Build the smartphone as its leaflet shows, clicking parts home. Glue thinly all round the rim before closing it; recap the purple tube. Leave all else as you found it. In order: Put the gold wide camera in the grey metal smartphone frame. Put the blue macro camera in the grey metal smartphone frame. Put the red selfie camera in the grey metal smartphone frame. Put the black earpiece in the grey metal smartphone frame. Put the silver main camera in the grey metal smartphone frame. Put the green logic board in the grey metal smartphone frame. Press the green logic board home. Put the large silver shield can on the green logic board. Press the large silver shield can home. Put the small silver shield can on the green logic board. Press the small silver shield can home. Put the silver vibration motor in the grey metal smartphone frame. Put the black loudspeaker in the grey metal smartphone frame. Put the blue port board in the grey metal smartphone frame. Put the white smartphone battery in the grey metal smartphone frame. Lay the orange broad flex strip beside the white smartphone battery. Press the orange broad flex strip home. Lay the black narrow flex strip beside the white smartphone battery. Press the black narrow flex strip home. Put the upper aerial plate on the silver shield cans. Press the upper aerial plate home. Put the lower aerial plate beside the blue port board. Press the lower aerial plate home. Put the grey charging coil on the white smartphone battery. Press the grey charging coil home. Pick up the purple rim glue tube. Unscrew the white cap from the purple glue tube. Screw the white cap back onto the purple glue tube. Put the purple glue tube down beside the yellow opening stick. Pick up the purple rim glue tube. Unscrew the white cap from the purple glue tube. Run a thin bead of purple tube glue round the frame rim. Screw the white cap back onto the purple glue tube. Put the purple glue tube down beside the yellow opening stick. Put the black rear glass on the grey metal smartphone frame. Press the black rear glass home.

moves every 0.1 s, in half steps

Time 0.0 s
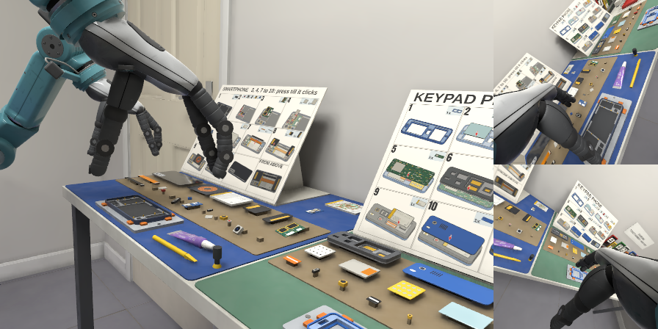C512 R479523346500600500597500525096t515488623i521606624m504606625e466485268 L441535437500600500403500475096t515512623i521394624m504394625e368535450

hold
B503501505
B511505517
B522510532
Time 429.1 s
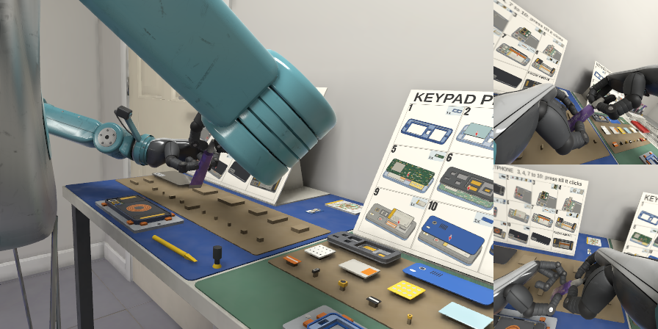C512 R484533429465587535589519542008t517531606i518564607m506544574e506510337 L482541431559529425420507440008t519470607i519439609m507455563e366512466

hold
Ri500495500
Rt500498500i501494500
Ri501494499
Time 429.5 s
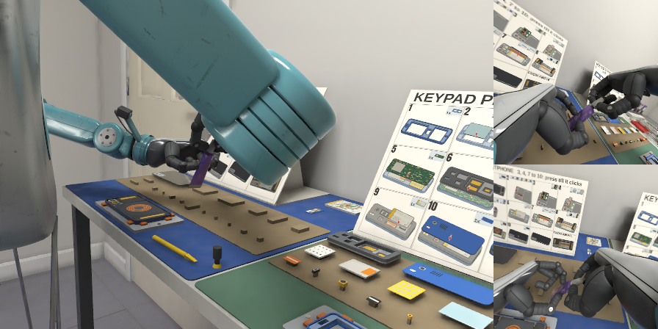C512 R484533429465587535589519542003t517533607i518558608m506544574e506510337 L482541431559529425420507440008t519470607i518439609m507455563e366512466

Rt500499499i500499499
Rt501507497i501496497m500500498
Rt502513494i502492494m500500497
Rt502515492i503488492
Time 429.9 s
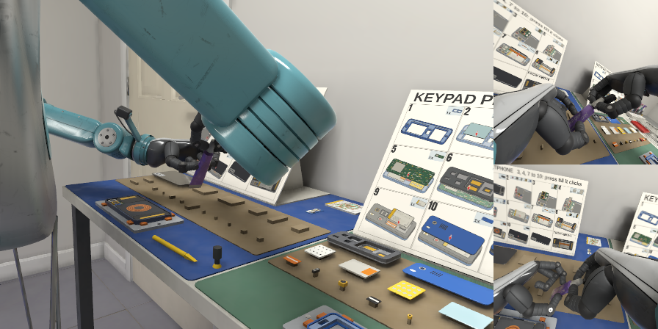C512 R484533429465587535589519542002t518534606i519557608m506544573e506510337 L482541431559529425420507440008t519470607i519439609m507455563e366512466

Rt501512494i502489493m500500497
R500500500t501509496i502491495m500500497
Rt500507497i502492496m500500497
Rm500500497
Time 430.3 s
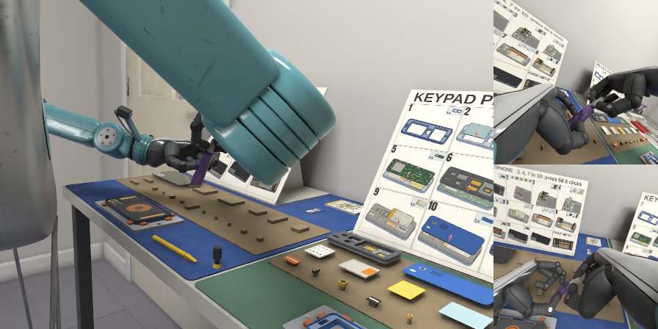C512 R484533429465587535589519542001t519534606i519557608m506544569e506510337 L482541431559528425420507440008t519470607i519439609m507455563e366512466

Rm500500497 Lt500485492i503517489
hold
R500500500500498500500t499507497m500500497
R500500500506488495500
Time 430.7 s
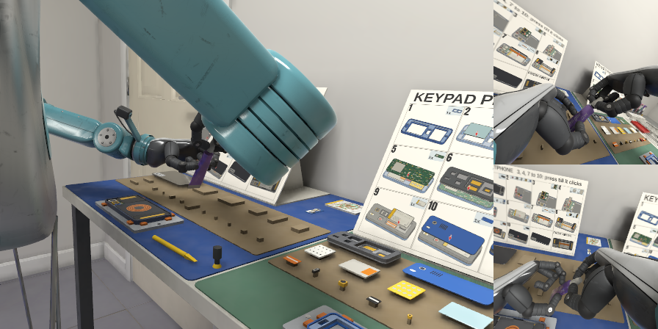C512 R484533429465587535589519542001t519535606i520557608m506544566e506510337 L481541431559528425420507440008t519470608i518439609m507455563e366512466

R500500502511476491500
R500500500513470489500m500501498
R500498500513468487500
R500498502513468487500e511494469
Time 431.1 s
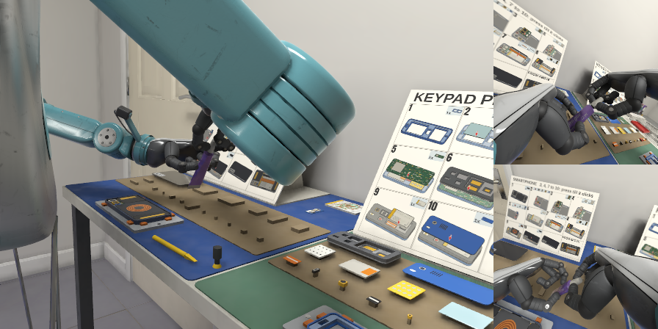C512 R484533429465587535580508560001t518535606i520557608m506545563e509508331 L482541431559528425420507440008t519470608i518439608m507455563e366512466

R500498502513468489500
R502500500513468489500
R502500500513468487500
R502500500513468487500
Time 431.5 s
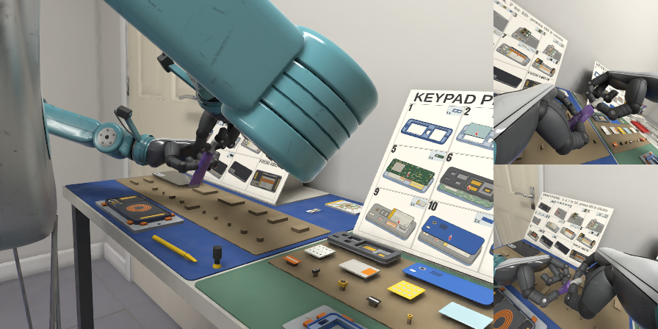C512 R485533429465587535564495577001t519535606i520556608m506545563e511506325 L482541431559529425420507440008t519470608i518439608m507455563e366512466

R500498500515468488500
R500498500515468488500i501492495 Lt499484490i503515491
R500498502513470489500t500509496i501490494
R502500502507480493500t499511494i501488492
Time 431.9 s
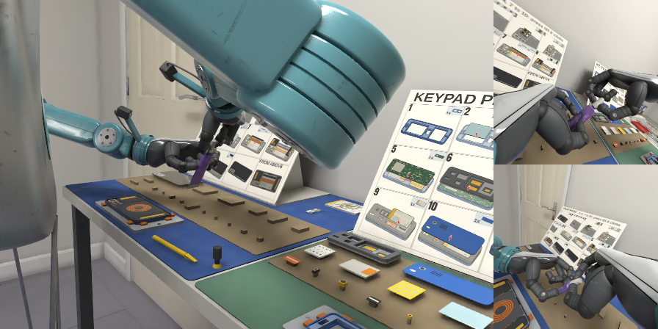C512 R484533429465587535544482588001t520534607i520556608m506545563e514502321 L482541431560529425421507440008t519471608i519440607m507455563e366512466

Rt500513493i502487492
Rt499515491i501486490
Rt499517490i501485489
hold
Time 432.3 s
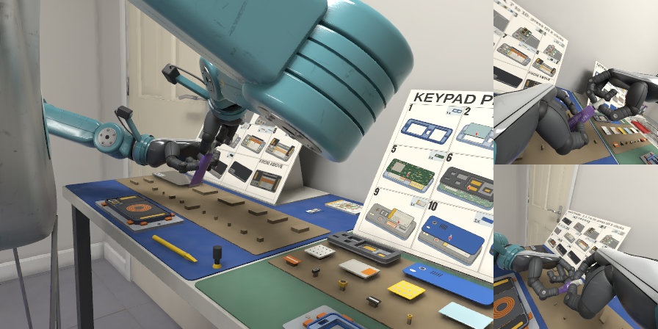C512 R484533429464587535541481589002t519534607i520556608m506545563e515501321 L482541432560529425421507440008t518470608i520439607m507455563e366513466

Rt500517490
hold
R502500500502494496500
R502500500507480491500
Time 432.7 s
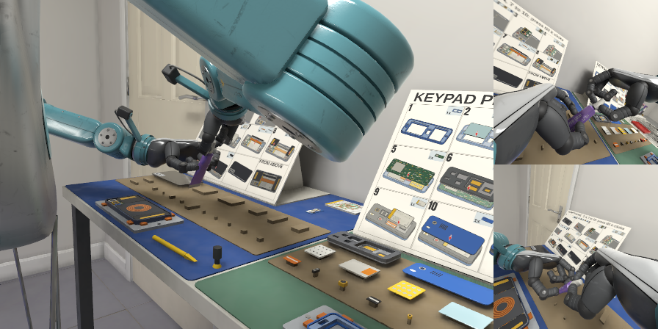C512 R484533429464587535539480590002t519534607i519556608m506545563e515501321 L482541432559529425421507440008t518470608i520439607m507455563e366513466

R500500500511470489500
R500500500513468487500
R500500500515468486500 Lt500483489i501515492
R498498500515466486500
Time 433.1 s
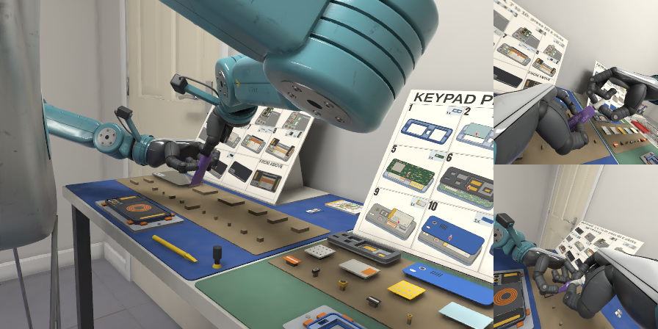C512 R484533429465587535516469594002t521533607i519556608m506545563e519495320 L482542432560529425421507440008t518470608i521439607m507455563e366513466

R500500502513466487500
R500500504513466487500e536412534 Li496514493
R491498507513468491500e536378561
R489498507509476493500
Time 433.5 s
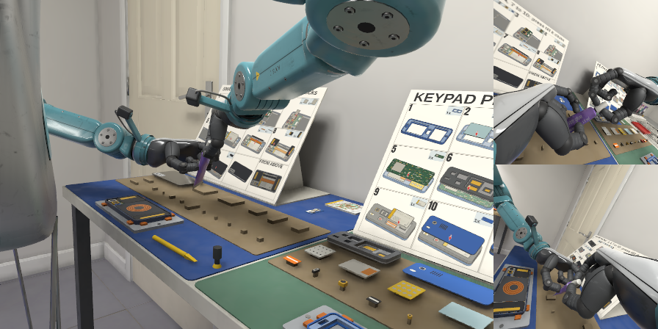C512 R483533429464586535491459591002t521533607i519555607m506545563e525479326 L482541432560528425421506439008t516470608i525440607m507455563e366513466

R508498501505486491500e509358584
R514500499503488492500 Lt504483488
R514498501505486491500
R502498502507476491500e488456541
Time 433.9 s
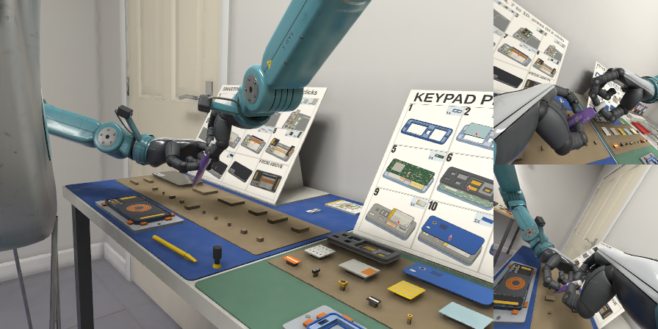C512 R484533429465586536480455587002t522533607i519555607m506545563e526458339 L482541432560528425421506439008t517470609i524439607m507455563e366513466

R500498502511470487500t496518489i503486491
R500498502511466487500e486474540
R500498502511466487500 Lt504483488
R500498502512466485500e489490529
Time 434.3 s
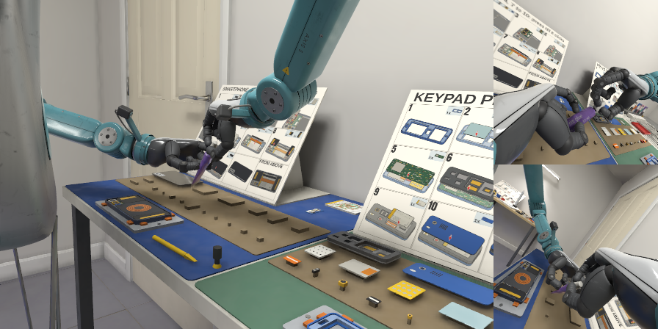C512 R484532429464586536457451576000t521537606i520551605m506545563e523453346 L482541432560528425421506439009t519470609i524438608m507455563e366513466

R502500502511470487500t499516491i502488493e492500521
R502500502505480491500i502489494
R502500504
Rt500515491i503488492
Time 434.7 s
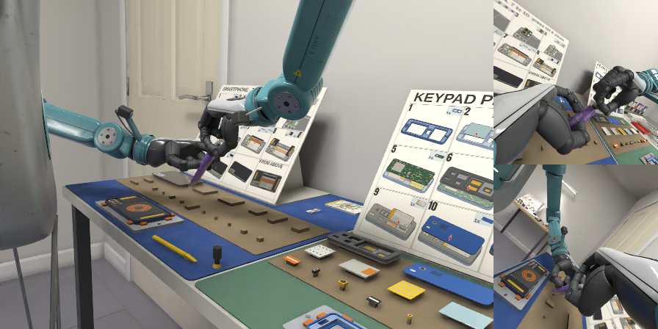C512 R484532429464587535444450566000t520540605i520549606m506545563e522453348 L482541432560528425421506439009t520470608i524437609m507455563e366512466

Ri503487492
hold
Rt500516491 Lt501483489i497518491
Ri503487491
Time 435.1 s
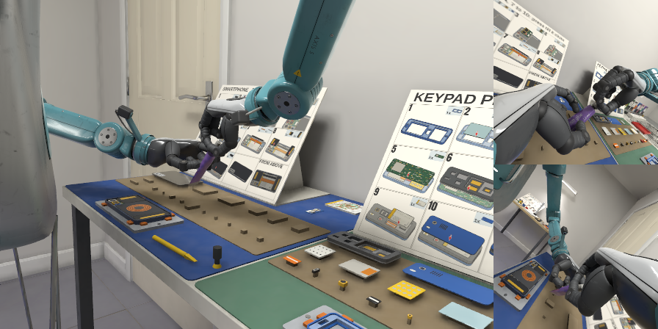C512 R484532429465587535444450566000t520540606i520549606m506545563e522453348 L482541432560528425421506439009t520470608i522437609m507455563e366512466

R500496498
R495490492t500516489 Li503516491
R497484488
hold
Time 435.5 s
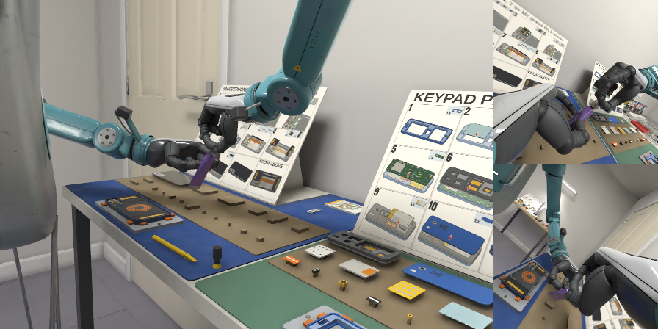C512 R483530428465587535443450566000t520540606i520549607m506545563e522451347 L482541431559528425420507440008t520469606i517437610m507455563e366512466

Lt501485493i504517490
hold
R502498500500502500500t500515490i503488491 L500500500
R506494499498508502500t499506495i501497496m500500502 Li498518488
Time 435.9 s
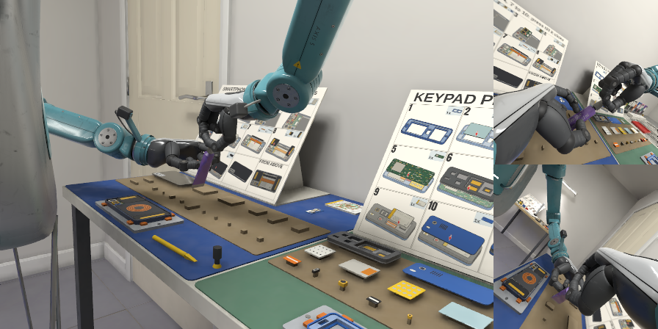C512 R483529427465587535444450566000t520540606i520549607m506545563e523451346 L482542432560529425421506440008t522469607i525437611m507455563e366512466

R508494497495514507500t498495499i499509500m500499508
R508496499489522511500t498488502i498515502m500499507e509510475
R506498501487528513500i498514502e512520465
R506498501487532513500t498491502m500500502
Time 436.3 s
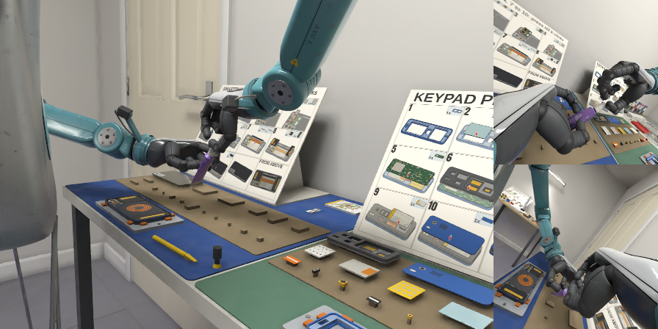C512 R484529427464587534457452576007t520531607i518562608m506544570e525453341 L482541431559528425421506440008t520469607i523438610m507455563e366513466

R506496499488532515500t497496499m500500505
R506498499486532516500i500499500
R504500500486532516500t497501499i500499500
R500500498486532516500t499502500
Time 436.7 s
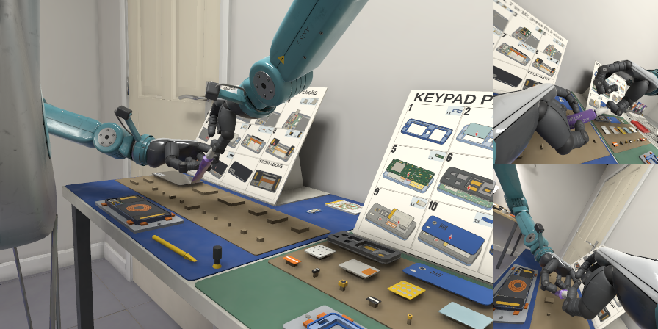C512 R485528427463586534481457588011t517528606i518565608m506544574e527459333 L482541431559529425420507440007t519469607i524438609m507455563e366512466

R500500498486532516500t501502500
R504498498488532515500t501502500
R506500497488532515500
R506500497485534514500 Lt504484490i498517489
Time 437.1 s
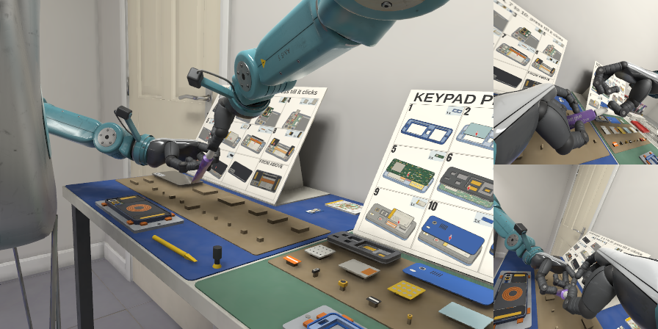C512 R485528426461585534507466594009t517530606i518565608m506544574e526478321 L482541431559529425420507440007t519469607i524439609m507455563e366512466

R504498500485534514500
R504498500488534515500
R504500500488532515500 Li503515492
R504500500488532515500
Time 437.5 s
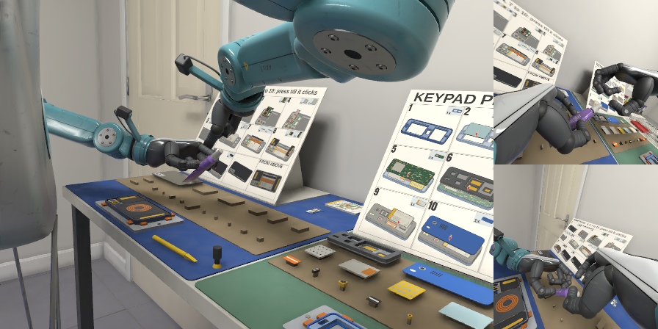C512 R486528426460585535533478592009t517530606i518565608m506544574e522488318 L482541431559529425420507440008t522469607i518438609m507455563e366512466

R504498500487532513500
R502498498487532513500 Lt500485491
R502498498486532516500 Li504516490
R502500500486532516500
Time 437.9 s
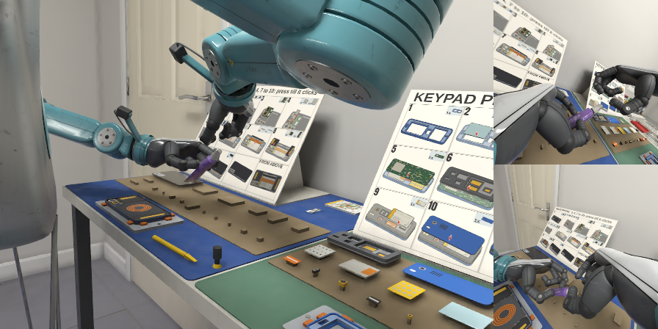C512 R487528426459584536555492583009t517530606i518565608m506544574e520492320 L482541431559529425420507440008t522469606i519438610m507455563e366512466

R502500500485532514500
R502500498485532514500 Lt500486493i495518488
R502498498486532516500 Lt498491497i497507497
R504500500486532516500
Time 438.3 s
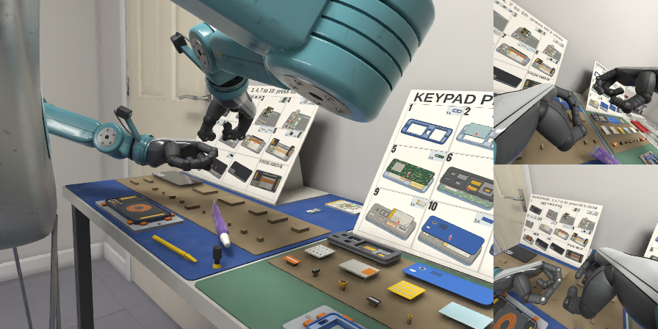C512 R488527425458583537573507568009t517530606i518565608m506544574e519495324 L482541431559529425420507440000t520460602i521449604m507455563e366512466

R502500500487528513500 Lt498504504i498499504m499501512
R502500500493516507500 Lt498502504i499501503
Lt499499503i500501502
hold
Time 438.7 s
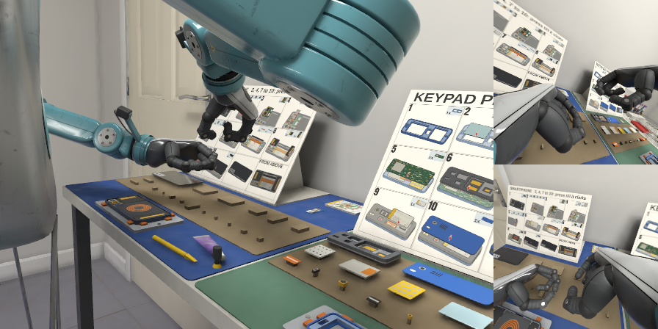C512 R488527425458583537581515557009t517530606i518565608m506544574e518496327 L482541431559529425420507440000t518461606i519448608m506457574e366512466

R502500498 L502500498t500502500i500495499m500500501
R506502483498494496500 L503500490506502503500t500508500i499490499
R513504467495490490500 L502502484513502509500t500513500i498485499
R520504446492482483500 L503506476522502514500t499512499i498487500
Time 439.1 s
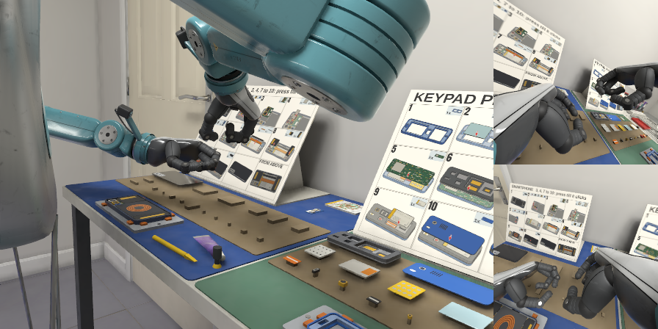C512 R489528422460585535579513560009t517530606i518565608m506544574e519494324 L482542429558533425419507441004t518467606i518439607m506457575e365516461

R527506431490478479500 L505510469528502517500t499509500
R532508422490474477500 L507510467530502519500
R534508420490474477500 L509510467532502521500
R534508418488474477500 L508510465532502521500
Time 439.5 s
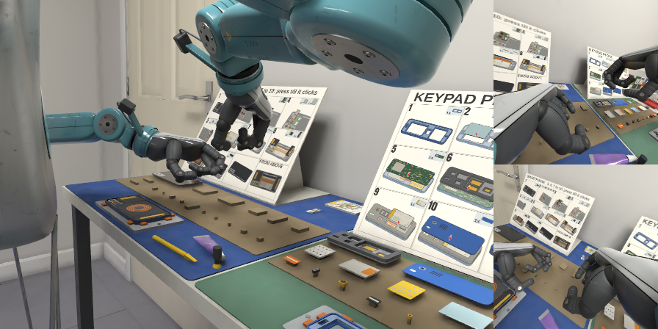C512 R496529406469592522569505572009t517530606i518565608m506544574e522487309 L483545423550556434417508444017t517475606i517431608m506457575e366525448

R532508418488474477500 L508510463532504521500
R534508418487474475500 L508510461532504521500
R534510418487474475500 L508510463532504521500
R534510418490474477500 L508510461533504523500
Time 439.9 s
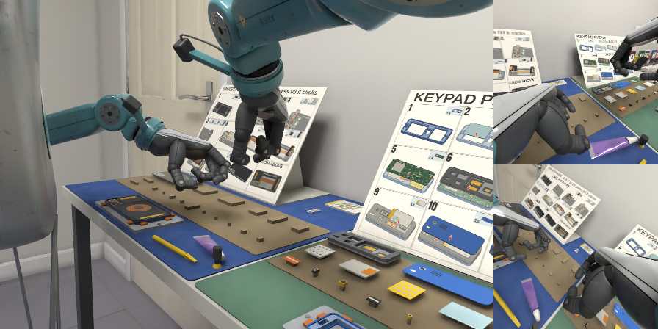C512 R504531389484598510555501584009t517530606i518565608m506544574e520479293 L484548416539576448415508448017t517476606i517431608m506457575e374529441

R532510420490474477500 L508510461532504521500
R529512427488476479500 L508510461532502521500
R524516437490478481500 L508512461532502521500
R514526460495486488500 L510512461532504521500
